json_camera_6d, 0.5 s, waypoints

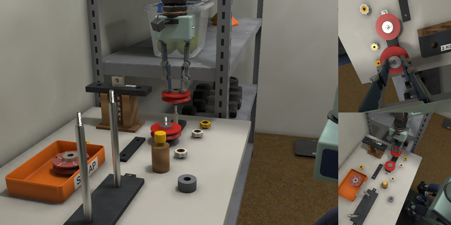R 18 -78 1022, 2 94 33, -96 -8 28, 32. Base. Camera 405, -1 -94 -34
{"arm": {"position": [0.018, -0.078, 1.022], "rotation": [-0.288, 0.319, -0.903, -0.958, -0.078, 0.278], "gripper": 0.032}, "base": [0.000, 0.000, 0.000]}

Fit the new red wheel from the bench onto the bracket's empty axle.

{"arm": {"position": [0.017, -0.074, 1.024], "rotation": [-0.288, 0.323, -0.902, -0.958, -0.084, 0.275], "gripper": 0.022}, "base": [0.000, 0.000, 0.000]}
